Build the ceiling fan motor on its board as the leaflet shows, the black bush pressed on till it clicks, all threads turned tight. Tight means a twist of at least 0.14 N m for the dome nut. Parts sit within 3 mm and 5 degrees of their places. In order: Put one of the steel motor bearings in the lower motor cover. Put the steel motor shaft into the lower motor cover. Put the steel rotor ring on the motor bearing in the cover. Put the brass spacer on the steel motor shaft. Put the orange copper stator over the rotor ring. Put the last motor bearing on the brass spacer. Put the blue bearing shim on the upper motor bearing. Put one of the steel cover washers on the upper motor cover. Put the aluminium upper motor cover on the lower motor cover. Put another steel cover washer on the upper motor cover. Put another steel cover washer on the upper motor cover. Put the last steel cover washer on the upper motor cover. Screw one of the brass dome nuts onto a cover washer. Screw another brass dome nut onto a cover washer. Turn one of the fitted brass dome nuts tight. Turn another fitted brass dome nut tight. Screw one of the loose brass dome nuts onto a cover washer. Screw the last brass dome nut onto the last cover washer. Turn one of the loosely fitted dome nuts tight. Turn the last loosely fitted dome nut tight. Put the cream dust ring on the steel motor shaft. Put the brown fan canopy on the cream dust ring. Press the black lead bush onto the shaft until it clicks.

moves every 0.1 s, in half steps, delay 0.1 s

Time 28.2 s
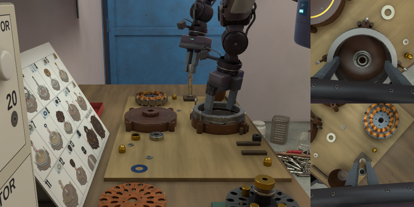C517 R529570554481597482429500571016e597485614 L545587488487598512571500570103e547486413

L502506500
L504506498
L504502498
hold
hold
hold
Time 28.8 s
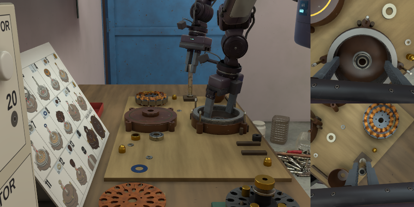C517 R529570554481597482429500571016e597485614 L545589488487598513571500570103e546488413

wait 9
L504498496500500500490
hold
L502498498
hold
hold
L502500498
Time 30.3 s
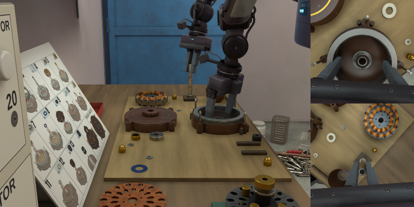C517 R529570554481596482429500571016e597485614 L545589488487598513571500570093e546488413

R502496498 L502496498
R502478498 L502478498
R504458494 L498456496500500500460
R512444474 L480438488502500502460
R518442450 L458434478504500504460
R524452426 L432460468508500506500
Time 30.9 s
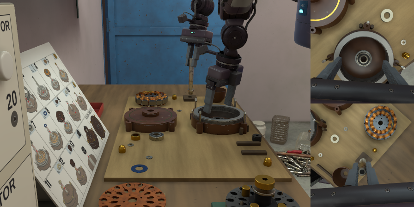C517 R531561551481596482429500571016e596482614 L541579486486598513571500570086e549481407

R528464412 L412494462508500508461e518498452
R530470408 L406514459508500508500e516506460
R530472410e444456460 L406518461508500510500
R532470412e442454452 L410520462510500510500
R534470410e440456444 L410520460510500510500
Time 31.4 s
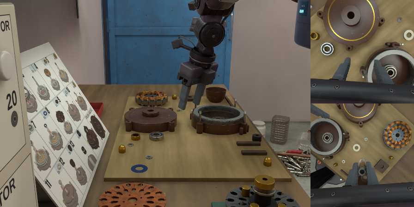C517 R538552527481597482429500571016e581471604 L516579476479596521571500570049e553483396

R534472408e440458436 L410520458508500510500
R531476408e442460430 L410518460508500510500
R532494410e440470422 L414518462508500508500
R530520418e440484418 L422518464508500508500
R524544436 L440512474506500508500
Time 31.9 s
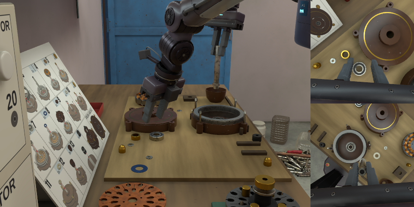C517 R546547505481597482429499571016e568462588 L493584466473592528571500570040e554487394

R516558454 L462506484504500506500
R512550474 L484502494
R508534488
R506516496
hold
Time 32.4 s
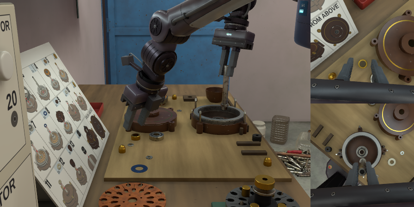C517 R549560492481597482429500571016e556466573 L483586462469590531572500570040e554490394

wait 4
R502498502 L502498502
hold
R502498502
hold
hold
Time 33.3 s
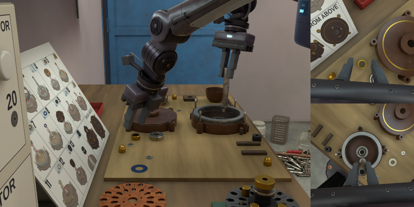C517 R550561493481597482429500571016e556466573 L483586462469590531571500570040e554490394

R488504486 L504516502
R476510474 L504530504
R476514474 L502532502
R482514480 L500522500502498500476
R492514490 L502510500
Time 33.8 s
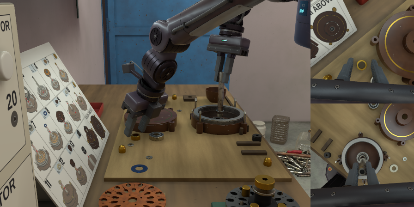C517 R544564487482597482429500571016e553469568 L483593463469590531571500570040e553493395

R500514498 L504500500500500500500
R504512502
R504512502
hold
R502500500
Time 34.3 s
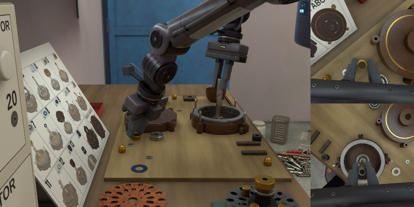C517 R544568487481597482429500571016e552471567 L484593463469590531571500570024e553493395

hold
hold
hold
hold
R502500500500500500516
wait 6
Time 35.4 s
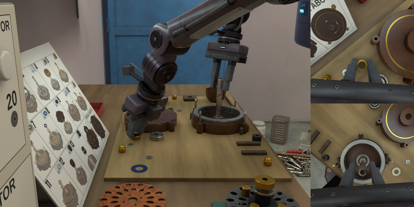C517 R544568487481597482429500571032e551471567 L484593463469590531571500570024e553493395

hold
R502486502
R502466502
R498444504
R494424512500498502500e528456526
R478432530498496502489
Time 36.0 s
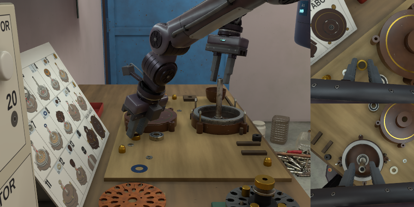C517 R543559487481597482429500571032e555464570 L484593463469590532571500570024e553493395

R456466552496496502500
R442502568494494504500
R440526572494494504500
R440538570496494504500
R442540568496494504500
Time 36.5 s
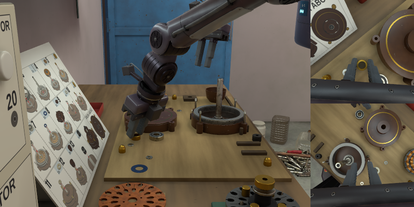C517 R530556503480595476426501567021e565470589 L483593463469590531571500570024e553493395

R444540568494494506500
R444540568494494506500e526528536
R442540568496494504500
R440538566496494504500
R442540566496494506500
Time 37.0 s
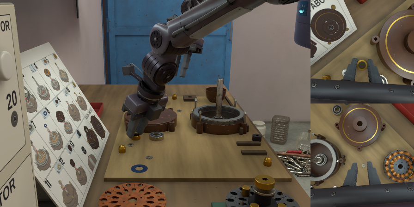C517 R514566520478593471422501563021e571476598 L484593463469590531571500570024e553493395

R442540566494492506500
R444538566494494504500
R448536562496496504500
R456528550496496504500
R470518534498496504500
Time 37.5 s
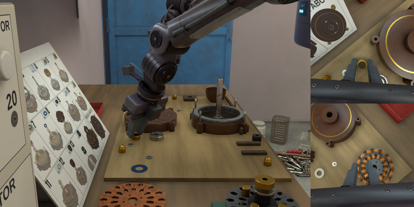C517 R497579540476590465418501557021e572484601 L484593463469590531571500570024e553493395

R484510520
hold
hold
hold
hold
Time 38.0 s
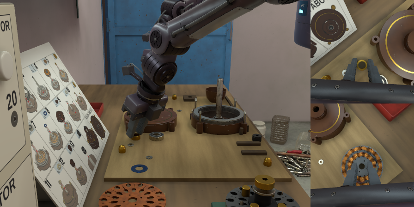C517 R493581544475590464417500556021e572485601 L484593463469590531571500570024e553493395

hold
hold
R502498498
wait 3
R504512496
R504524494e492522498
R504528496
R504524498
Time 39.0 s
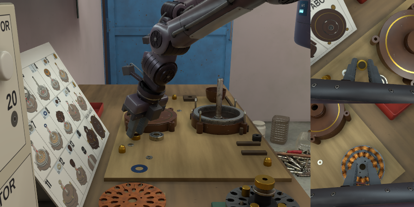C517 R493584543475590464417500556021e571488601 L484593463469590531571500570024e553493395

R502520498
R502516500500500500519
hold
hold
hold
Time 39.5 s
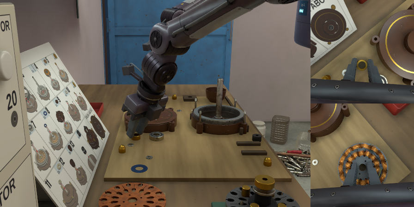C517 R494589544476590464417500556023e570490600 L484593463469590531571500570024e553493395

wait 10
R502494498
R502476498
R506452492
R522430468
R544426446
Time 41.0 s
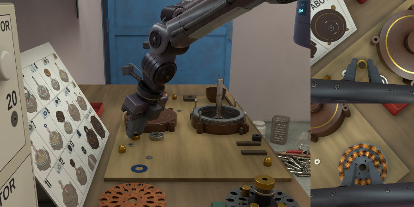C517 R495584543476590464418500557027e572487602 L483593463470590531571500570024e553493395

R560432432498498502500
R562436428
R564440428
R562440428e496474492
R564442428
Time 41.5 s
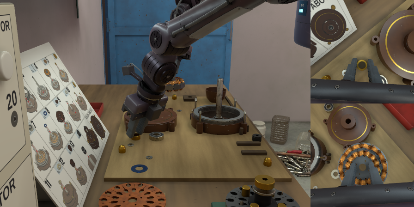C517 R511568524475590464417500556027e575482603 L484593463469590531571500570024e553493395

R564442428
R564442428
R564442428
R564442428
R564446430e472460458
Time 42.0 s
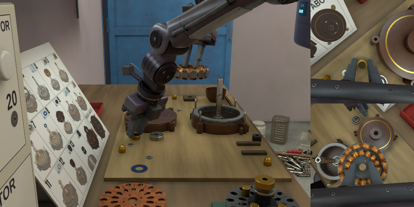C517 R526555507475590464417500556027e572476599 L483593463469590531571500570024e553493395

R564462430e468462450
R562482432
R548498448
R532504468
R516502488
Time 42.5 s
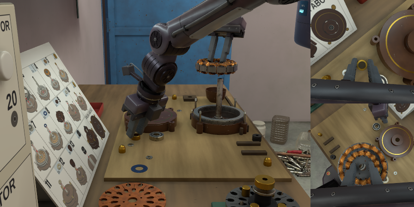C517 R543549487476590464417500556027e561468583 L484593463469590532571500570024e553493395

hold
hold
hold
hold
hold
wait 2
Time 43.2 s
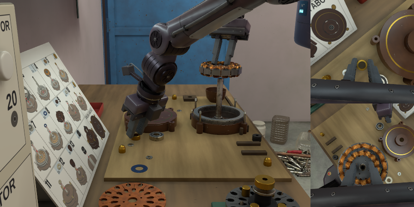C517 R544550487476590464417500556027e561468583 L484593463469590531571500570024e553493395

hold
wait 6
R504502502
R506512502502500500500
R506514502
R504512502
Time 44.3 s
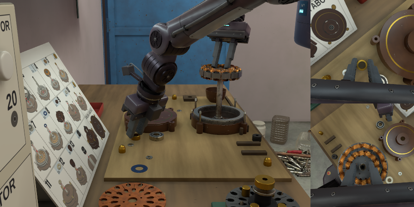C517 R544553487476590465417500556027e559470582 L484593463469590531571500570024e553493395

R504510502
R504512502
R504524502
R502538502
R504548500500500500500e488524494
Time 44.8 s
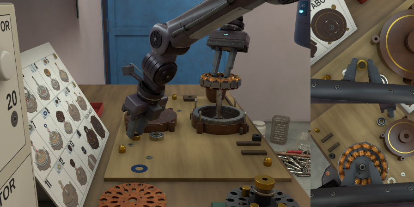C517 R544562487476590465417500556027e557475581 L484593463469590531571500570024e553493395

R504550502
R504544502
R504538502
R504526502
R504514502
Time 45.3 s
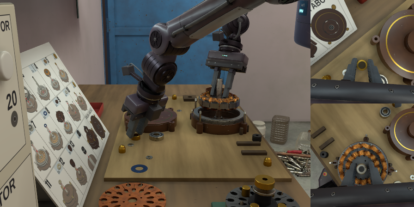C517 R544575487476591465417500556027e554482579 L484593463469590531571500570024e553493395

R504502500
hold
hold
hold
hold
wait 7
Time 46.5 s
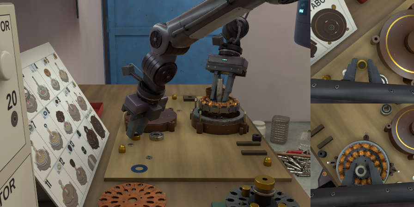C517 R544577487476591465417500556027e554483579 L484593463469590531571500570024e553493395

hold
R504494500496500502500
R504494500494500504500
R504494500494500504500
R504494500494500504500
R504496500
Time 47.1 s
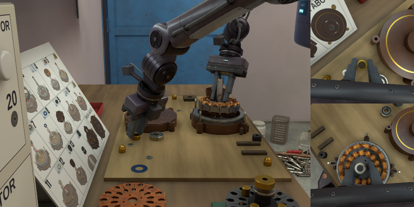C517 R544577487474589462417500556027e555484581 L484593463469590531571500570024e553493395

R504500500
R504502502
R506502504
R504496502500500500500
R504496502502500498500
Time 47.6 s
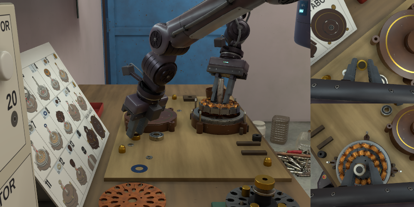C517 R545579487474589462417500556027e555486582 L484593463469590532571500570024e553493395

R502496500504500498500
R500498498504500498500
R502500498
R502502500
R502504502500500500500
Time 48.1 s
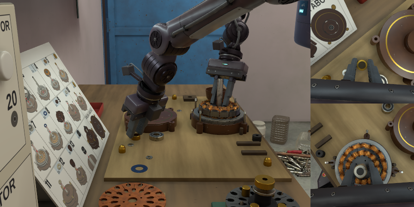C517 R544580487476590464417500556027e554486579 L484593463469590532571500570024e553493395

R502504502
R504504500
R504504500
R502504500
R502502502
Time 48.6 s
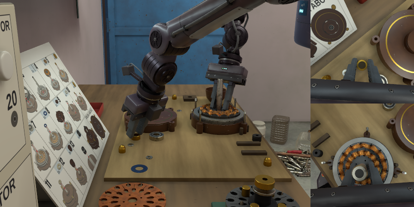C517 R544584487476590464417500556027e553488579 L484593463469590531571500570024e553493395

R502502502
R502502500
hold
hold
R502500500500500500500
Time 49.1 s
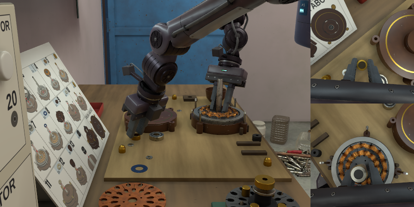C517 R544585487476590464417500556027e553489579 L484593463469590531571500570024e553493395

hold
hold
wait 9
R502500500500500500494
hold
hold
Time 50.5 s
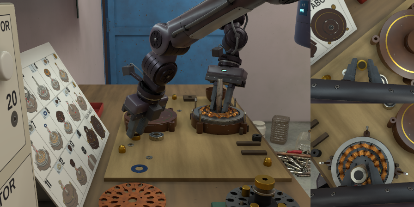C517 R544585487476591465417500556027e553489578 L484593463469590531571500570024e553493395

hold
hold
hold
R502492502 L502492500
R504474504e502478500 L504472502
R508458512500504500540 L516452506
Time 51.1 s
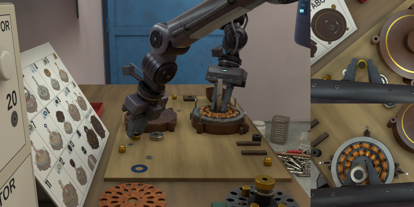C517 R544584487476590465417500556021e553489579 L484593463469590531571500570024e553493395

R522458542502510498540 L544440518
R522468568504516498540 L568436530
R484480574504520496540 L580438538
R444488572506520494536 L584442538e512468488
R424492568506520494500 L582444538e510468492
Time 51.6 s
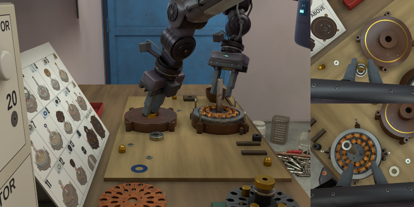C517 R544575501474592470425500566054e563481592 L499575469469590531571500570024e558483388

R418492562504520494500 L582446536e506472500
R420492560504520496500 L584444536e504472504
R422490560504520496500 L586444536e502470508
R422492562504518496500 L588446538e498468516
R420492562504518496500 L588454538
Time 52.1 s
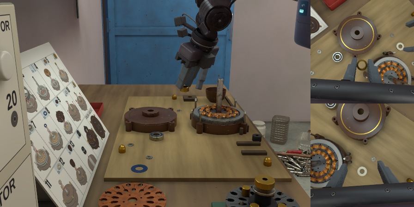C517 R521573519474594479439501579068e568480597 L522560479469590531571500571024e560475389

R420490560506520496500 L588468538
R422490558506520496500 L582482536
R426492554504518496500e484492482 L562494526
R436494550504516496500 L540498516
R454492534504510498500 L520500508
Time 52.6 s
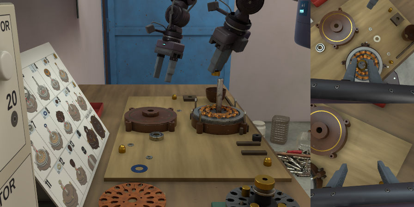C517 R499571536476596487454501589068e565478593 L542554488469590531571500570024e556470397

R474496520502506500500
R490496508
hold
R502498500
L502498498
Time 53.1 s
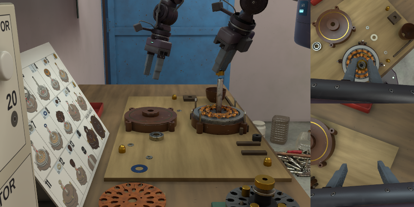C517 R494571540476596489458500591068e565478592 L543554489469590531571500570024e556470398

L502498498
hold
L502498498
L502498496
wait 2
L504506498
